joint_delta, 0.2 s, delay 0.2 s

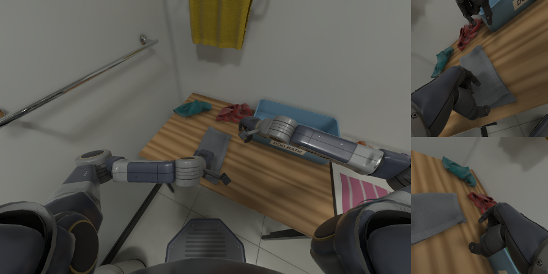R joints 60 80 -101 111 42 -51 52, 512 -177 116, 13 4 -99, 96 25 14, 33, tips 15 13 124, 15 80 126, 7 43 74, -10 40 66, -22 39 60. L joints 27 56 -101 120 19 -86 73, 366 -8 67, 2 -1 -100, -94 34 -2, 33, tips 14 -14 124, 15 -80 126, 6 -44 74, -10 -40 66, -21 -39 60. Torso joints 504. Base. Head 0 52. Camera 108 -1 618, 61 0 -79, 0 -100 0

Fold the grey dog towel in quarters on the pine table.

R633542454568584633344500t500499500i500500500m500500500r500500500l501500499 L552515493501520537470499t500500500i500500500m500500500r500500500l500500501 B500500500
